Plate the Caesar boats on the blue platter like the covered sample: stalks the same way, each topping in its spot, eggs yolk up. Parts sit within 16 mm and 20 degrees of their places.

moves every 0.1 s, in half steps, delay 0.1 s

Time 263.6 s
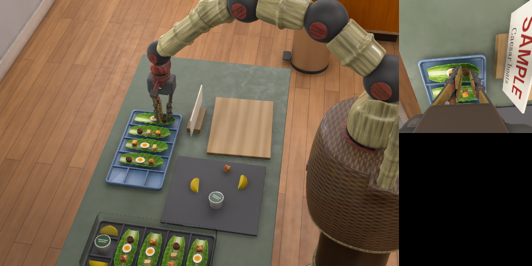C543 R462852649501600500598499478021e530713608

hold
R503496500500500500504
hold
hold
hold
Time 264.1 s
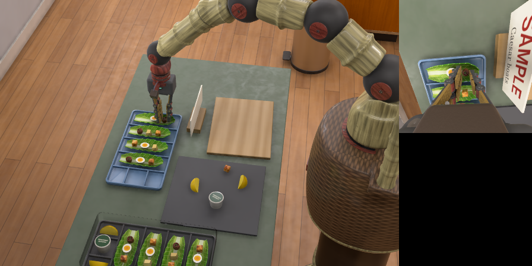C543 R462852648501600500598499478021e530713608

hold
hold
R502478499501500502503
R502458499
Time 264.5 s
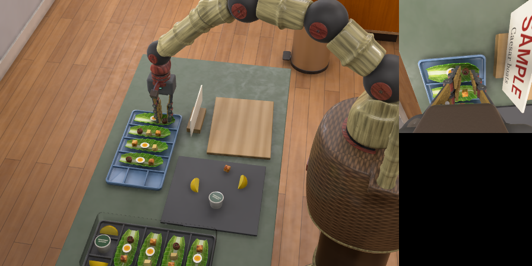C543 R462852648501600500598499478026e530713608

R502434499
R503424497
R502410499
R503408497
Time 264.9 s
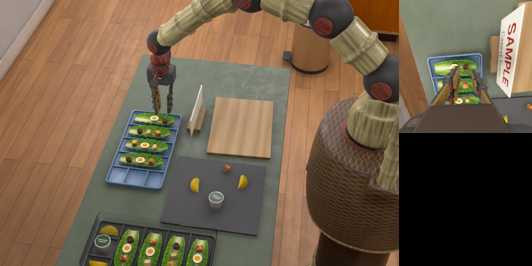C543 R462839648500600501598501478028e533704606

R511428488
R525456474499504498500
R549482449499508498500
R565490428499510498500
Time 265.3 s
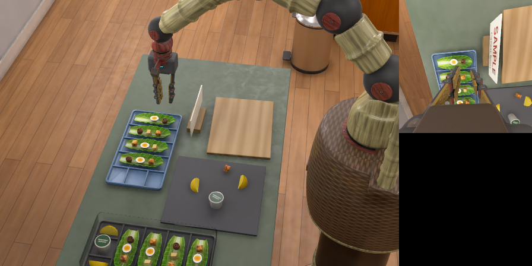C543 R465827645500600501597500477028e537693603

R581496412499512498500
R582494408500514500500
R584496410500514500500
R582498411499514498500
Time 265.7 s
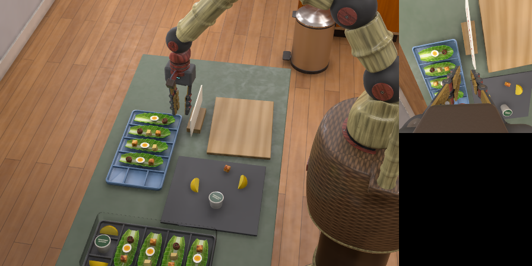C543 R479827630500600501595501469028e543681595

R582498411497512497500
R582498411499512498500
R582498411499514498500
R585504411499514498500
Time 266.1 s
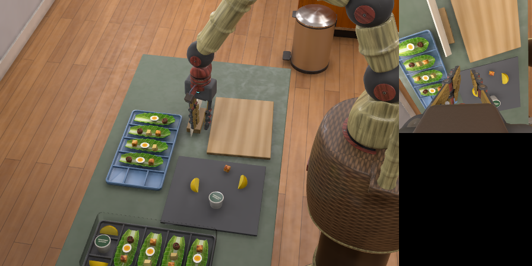C543 R497827609500600501592501460028e550671586

R582534414499512498500
R577566420499512498500
R559580440497510500500
R537568464497506500500
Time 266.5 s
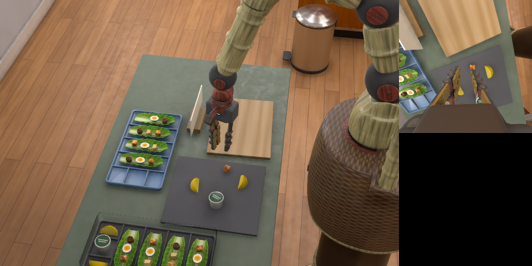C543 R511834593500600501588500452028e552670578

R518538485
hold
R503496500
hold
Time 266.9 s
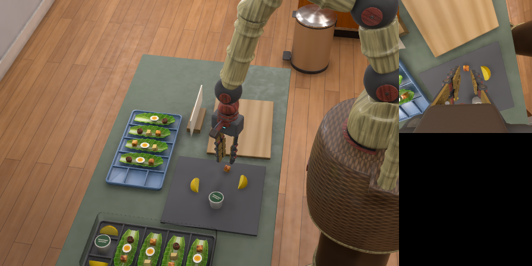C543 R516843588501600500587500450028e549675578

hold
hold
R500498503
R501498504
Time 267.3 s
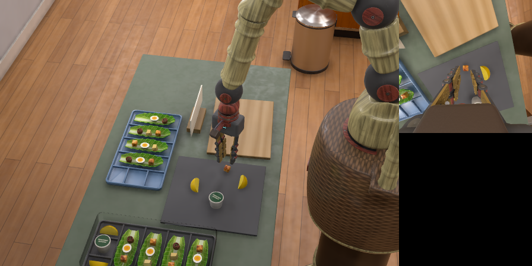C543 R516843588500600500587500450028e549676578

hold
hold
hold
R503510500500504500500
R502524499500508500500
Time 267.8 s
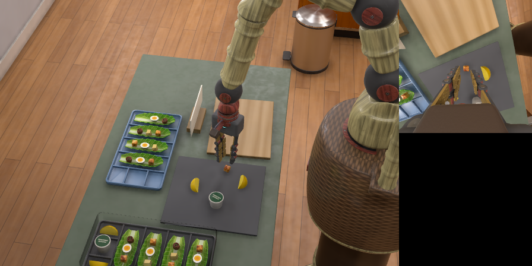C543 R516844589500600500587500450028e549676578

R503534500500508500500
R501532502
R504526502
R503518500
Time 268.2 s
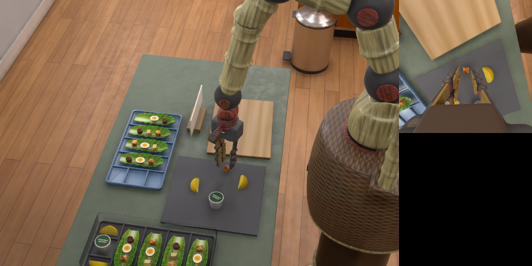C543 R515850588501600500584499446028e545681579

R503510500
R503504500
hold
hold
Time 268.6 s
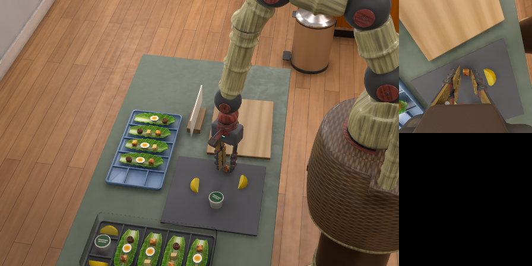C543 R516853588501600500584500446028e543684579

hold
hold
hold
hold
hold
R504496502500500500489
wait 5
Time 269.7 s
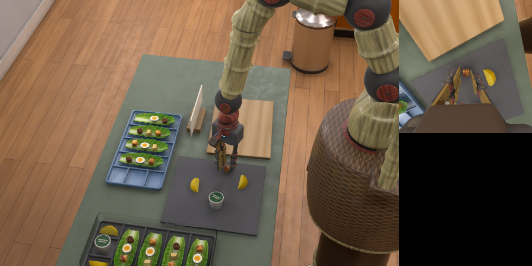C543 R516853588501600500584500446024e544684579

hold
hold
R503488500
R503470500
R495450507501498502500
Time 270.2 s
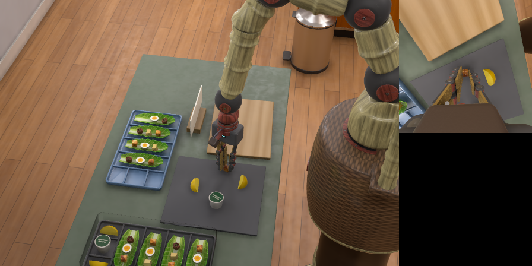C543 R516853588501600500584499446018e544683579

R484438516
R461438535500494500500
R436446558499492498500
R418454576499488498500
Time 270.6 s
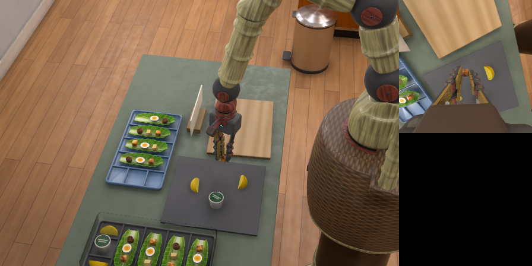C543 R512842591500600501585501448018e549675579

R408456584500486500500
R408454584500486500500
R410452583500488500500
R409454581501488502500
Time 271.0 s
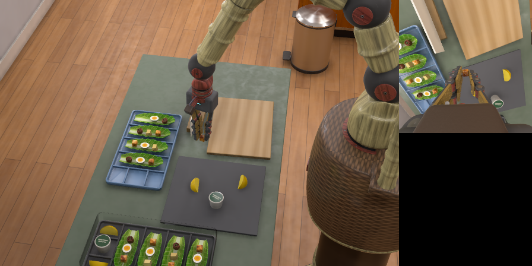C543 R494833608501600500590500456018e547676586

R408460584501486502500
R408482584501486502500
R408514584501488502500
R410540583501488502500
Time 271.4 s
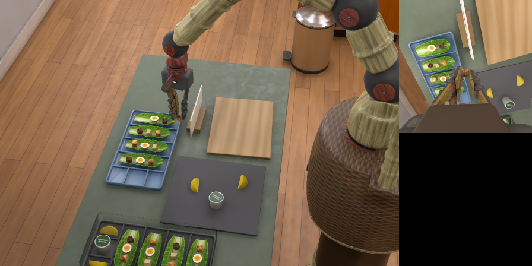C543 R475826625501600500594499465018e541682593

R407550582501486502500
R413550580500486503500
R421546574500488503500
R432544562503490503500
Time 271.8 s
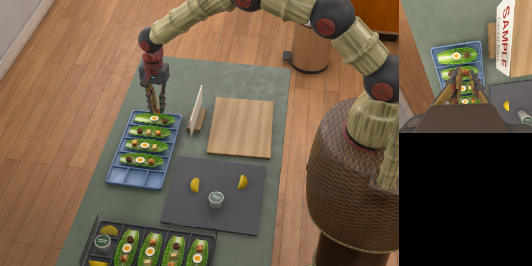C543 R458834640502600500596498472018e530703602

R449546545503494503500
R469550528503496503500
R487544513
R498534501
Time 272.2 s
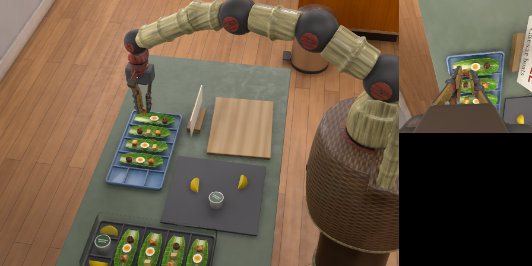C543 R444845652502600499598498479018e525725608

R503524497
R505516496
R503510497
hold
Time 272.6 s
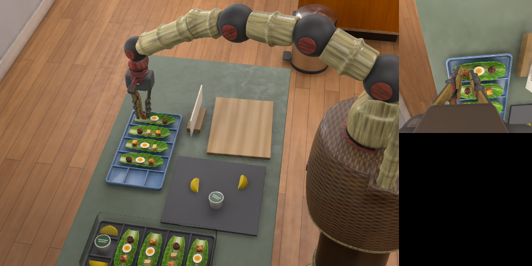C543 R444851653501600500598499479018e524730608

R503500500
hold
hold
hold
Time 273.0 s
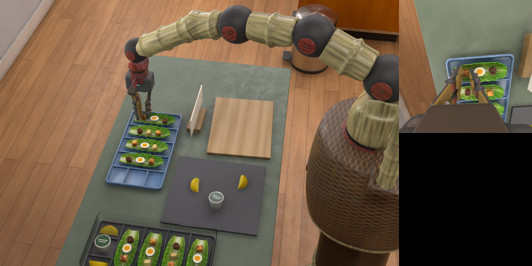C543 R443852653501600500598499479018e524731608

hold
R503496497
R505496496
hold
R505494496
R503494497
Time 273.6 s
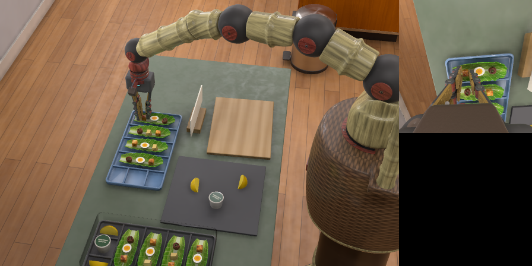C543 R444852653501600500598500479018e524730608

hold
R503496500500500500504
hold
hold
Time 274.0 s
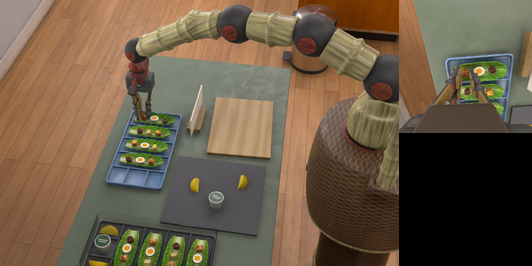C543 R444852653501600500598499479018e524730608

hold
hold
R503496497
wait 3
R504478499500500500510
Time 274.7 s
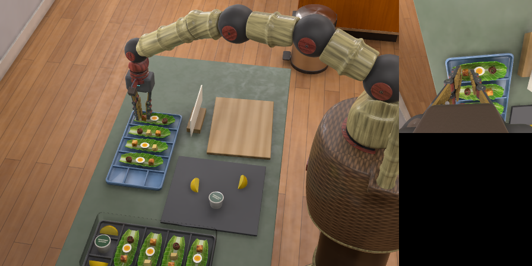C543 R444852652501600500598499479022e524730608

R506456498
R514432488
R531424474
R548420458
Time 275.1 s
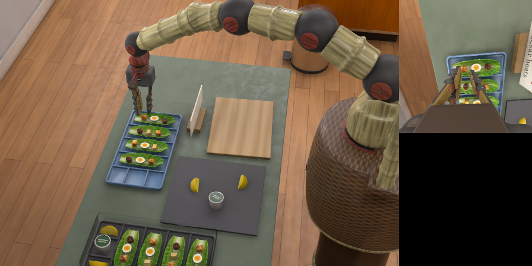C543 R445844651500600501598500479022e525723607

R562422443
R573430431
R584448423
R595468414499500498500
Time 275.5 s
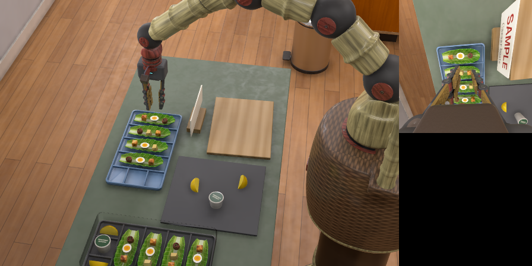C543 R458829639499600501598501479032e532698601

R602486410
R602494410
R602498410
R601498411
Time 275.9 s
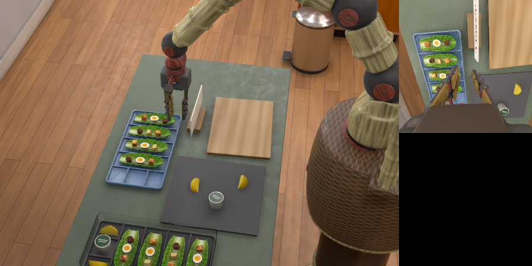C543 R478827621499600501598501479032e542681592

R601498411
R601498411
R601498411
R601498411
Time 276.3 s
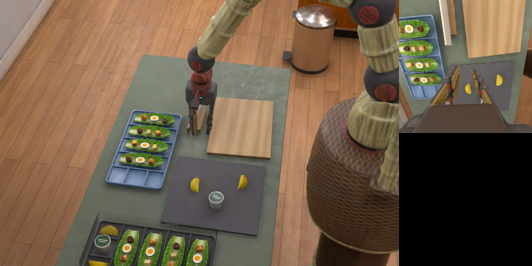C543 R498827603499600501598501479032e551670583

R601498411
R600508414
R599538415
R586564426
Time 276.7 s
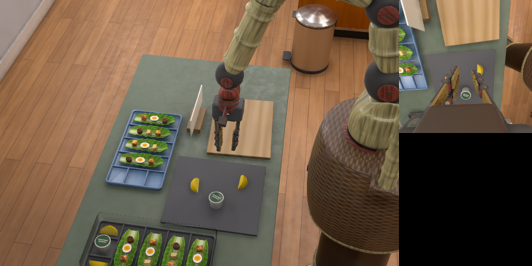C543 R518828584499600501598501479032e559664573

R563572448
R535558471
R517530489
hold
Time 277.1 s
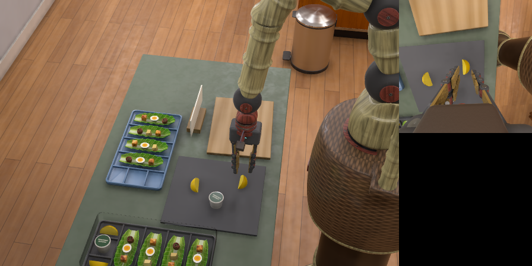C543 R529842574500600501598500479032e554671569

hold
hold
R503498500
hold
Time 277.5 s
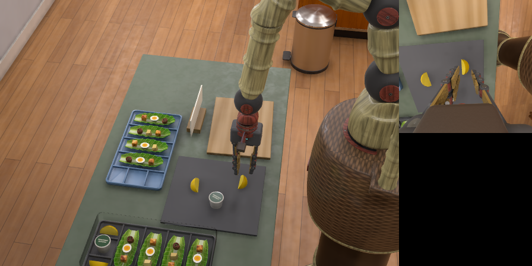C543 R529842574500600500598500479032e554671569

R500500503
hold
hold
hold
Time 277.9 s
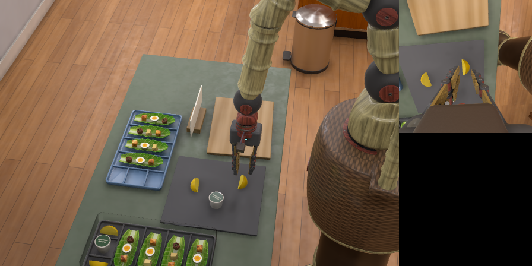C543 R529842574500600500598500479032e553672569

R503522500
R503544500
R503550500
R500538500
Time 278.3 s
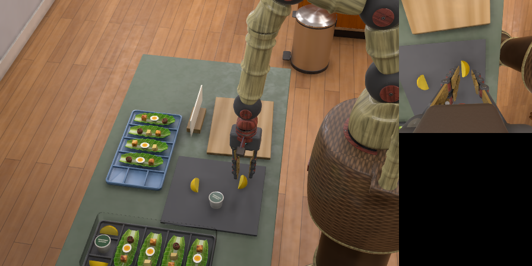C543 R529848574501600500598499479032e550676570

R504526499
R506518501
R504512502
R504510502
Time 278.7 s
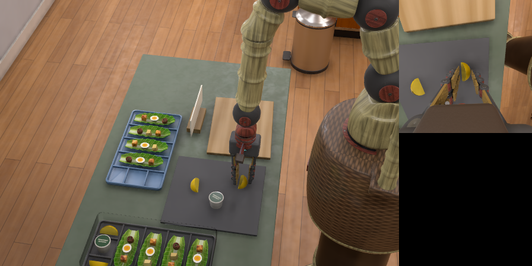C543 R529854574500600500598500479032e546682570

R501504502
hold
hold
hold
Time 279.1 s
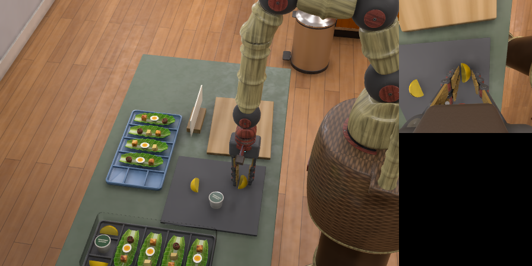C543 R528855574500600500598500479032e546683571

hold
hold
hold
R504496502
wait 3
R501496502500500500484
hold
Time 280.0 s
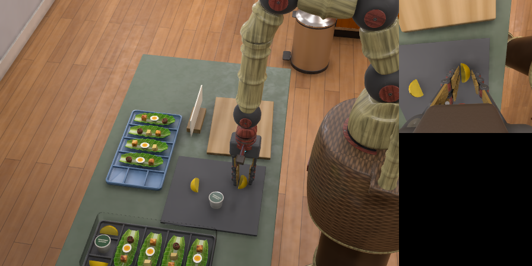C543 R529855574500600500598500479032e546683571

hold
R503498500
hold
hold
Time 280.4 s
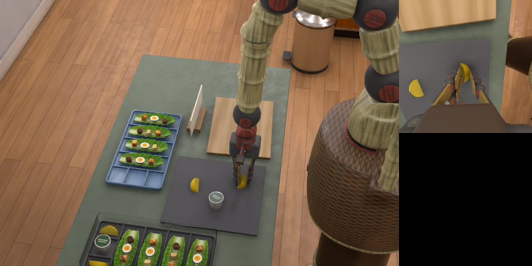C543 R529855574500600500598500479021e546683571

hold
R503496500500500500494
R503486500
R503470500
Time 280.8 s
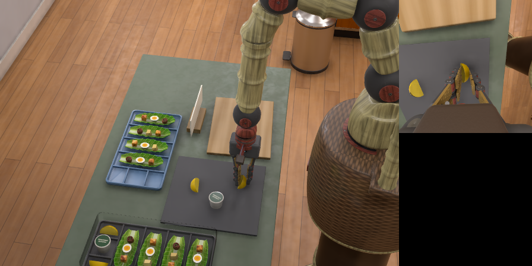C543 R529855574500600500598500479020e546683571

R493452501
R478440502
R447438505500498500500
R413446508
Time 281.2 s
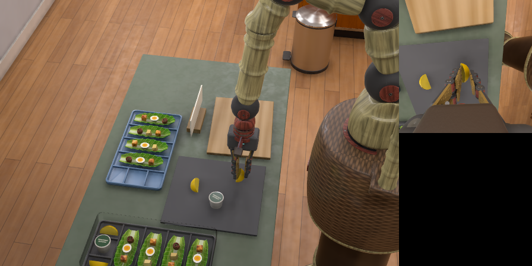C543 R526845575500600500598500479019e550676570

R384462508
R373480510
R373494510500498500500
R374498508
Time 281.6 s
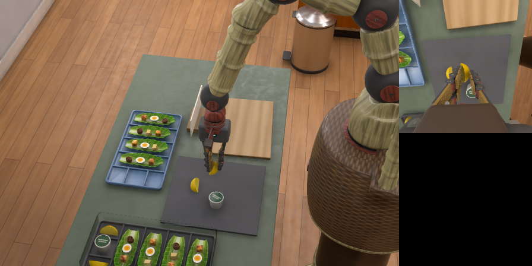C543 R502839576501600500598499480019e547675568

R374496508500498503500
R377496509
R377502509
R380516509500498503500
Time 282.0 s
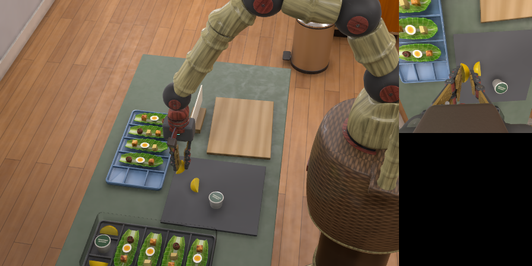C543 R476839578502600500598498481019e536683568

R397530508
R430542506
R464544504
R491538502
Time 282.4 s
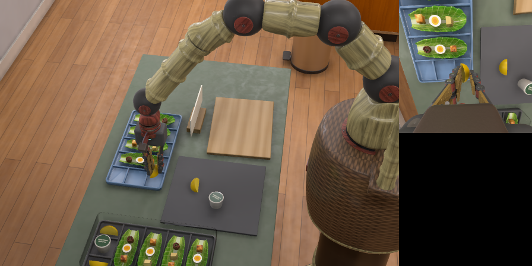C543 R456847579502600500598498482019e526697569

R503530500
R506524501
R503518500
R503510500
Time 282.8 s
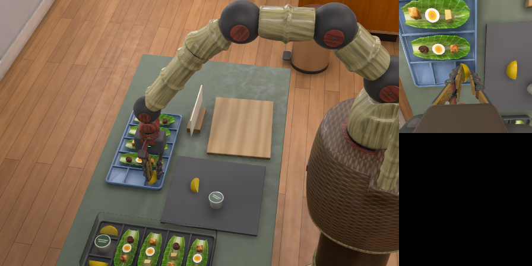C543 R456853579501600500598500482019e523703569

R504504502
hold
hold
R503496500
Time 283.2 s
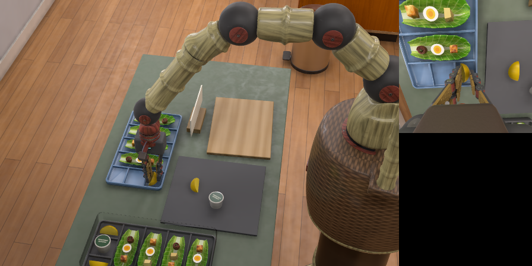C543 R456855579500600500598500482019e523705569

hold
R503498500500500500510
R503496500500500500505
hold
hold
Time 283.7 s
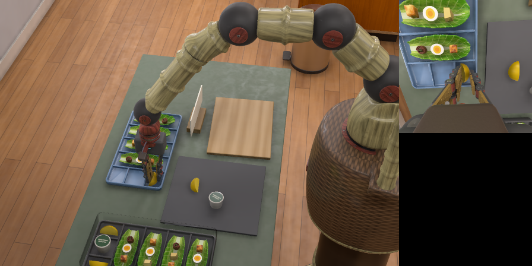C543 R456855579501600500598499482019e523705569

hold
hold
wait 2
R501478502500500500508
R506458501
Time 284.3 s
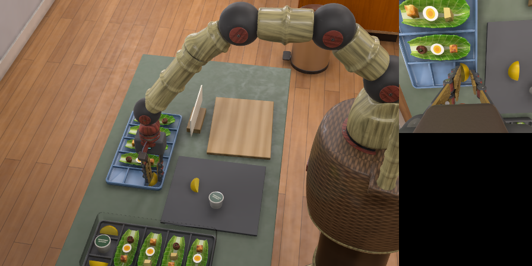C543 R456855579501600500598499482025e523705569

R517440499500498503500
R540436492498496501500
R574440486500494500500
R604454478502490499500
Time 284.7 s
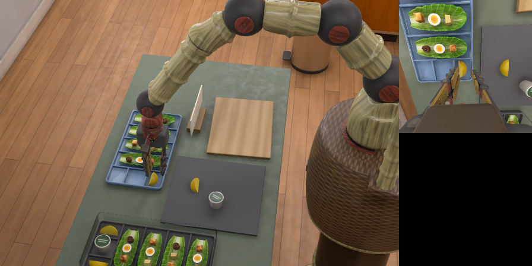C543 R458847579500600500599500483033e527695568

R622474474500488497500
R617490475499490498500
R590508483499492498500
R558518491
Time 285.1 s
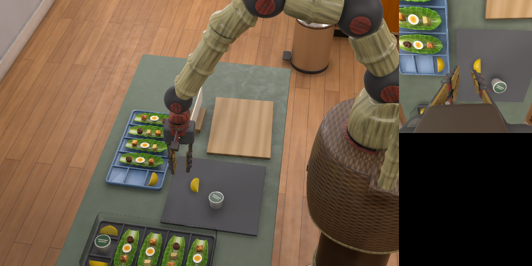C543 R481839573499600501600501490033e538681566

R526516497
hold
hold
R504494502500498500500
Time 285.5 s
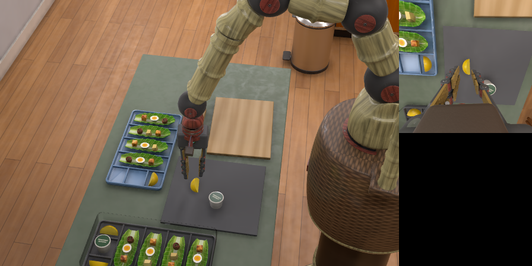C543 R488842572500600500600500492032e539681565

hold
hold
R501522502500502500500
R500544503
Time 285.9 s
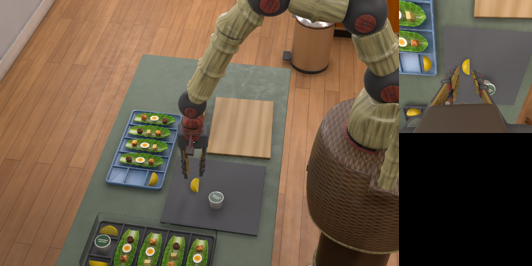C543 R489842572500600500600500493032e539681565

R504552502
R501536502
R506526501
R506518501
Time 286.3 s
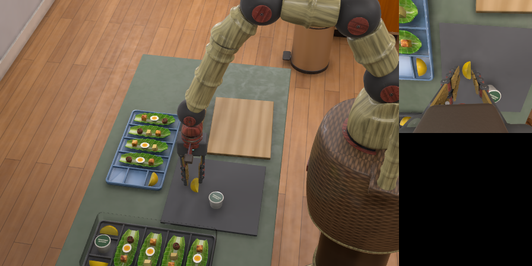C543 R488851572501600500600499492032e535688566

R506514501
R501508502
hold
hold
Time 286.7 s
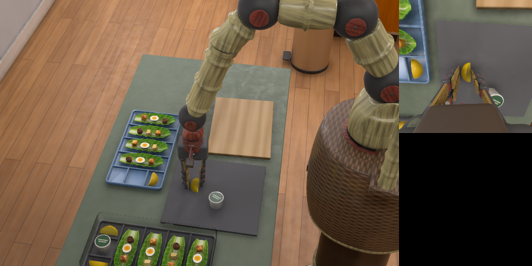C543 R489855572500600500600500492033e534691566

hold
hold
R503496500500502500484
hold
R501498502500500500500
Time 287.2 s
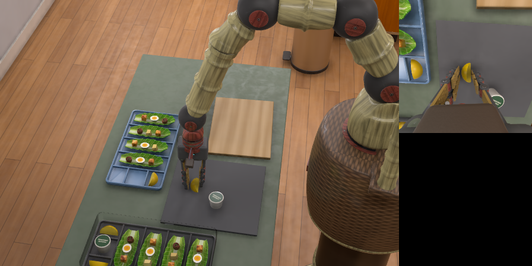C543 R489855572500600501600500492032e534691566

hold
hold
hold
hold
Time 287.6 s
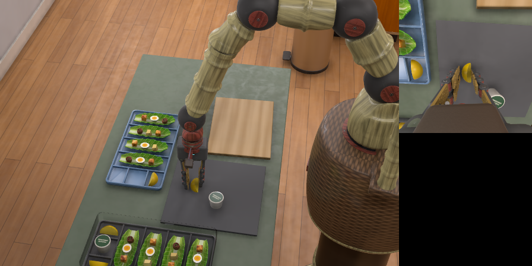C543 R488855572500600501600500492028e533691566

R503496500
hold
R503496500500500500494
R503486500
